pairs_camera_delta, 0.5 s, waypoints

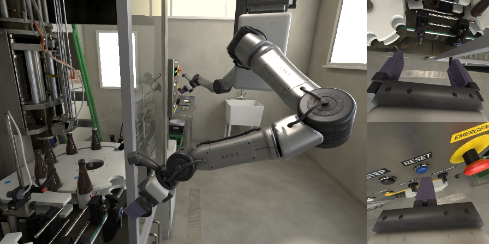R -16 -254 1815, -78 51 36, 24 -29 93, 0. L -122 212 591, -72 63 30, 13 -30 94, 94. Base. Camera 1555, 3 -96 -28

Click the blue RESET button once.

R: position x=-21 y=-1 z=+1 rotation rx=+0.1 ry=+0.1 rz=+0.0 | L: position x=+0 y=+0 z=+0 | base forward=+0 left=+0 turn_left=-0.1
